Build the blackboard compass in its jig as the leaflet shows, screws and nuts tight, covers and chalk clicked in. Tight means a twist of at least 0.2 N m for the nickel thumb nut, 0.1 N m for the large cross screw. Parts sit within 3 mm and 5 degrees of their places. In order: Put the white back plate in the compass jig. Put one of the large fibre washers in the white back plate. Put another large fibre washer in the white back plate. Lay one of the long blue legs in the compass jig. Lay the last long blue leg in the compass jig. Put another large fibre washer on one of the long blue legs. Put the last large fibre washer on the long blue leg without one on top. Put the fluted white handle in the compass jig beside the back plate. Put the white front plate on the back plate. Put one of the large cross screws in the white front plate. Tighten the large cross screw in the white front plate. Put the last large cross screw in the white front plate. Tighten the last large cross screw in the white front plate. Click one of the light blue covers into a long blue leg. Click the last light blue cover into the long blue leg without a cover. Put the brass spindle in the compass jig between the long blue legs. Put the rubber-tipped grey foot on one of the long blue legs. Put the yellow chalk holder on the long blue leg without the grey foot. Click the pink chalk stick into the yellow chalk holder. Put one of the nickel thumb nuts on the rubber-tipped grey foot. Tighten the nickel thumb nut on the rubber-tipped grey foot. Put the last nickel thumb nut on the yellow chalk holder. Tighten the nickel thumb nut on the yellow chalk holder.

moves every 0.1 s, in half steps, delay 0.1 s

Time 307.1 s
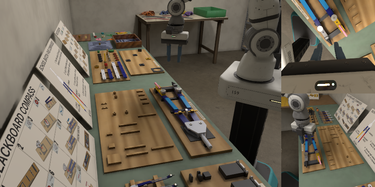C526 R535589507501600500405501532034e600464497

hold
hold
hold
hold
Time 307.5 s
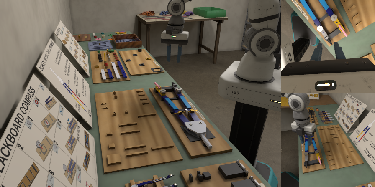C526 R535589507501600500405501532034e600464497

done
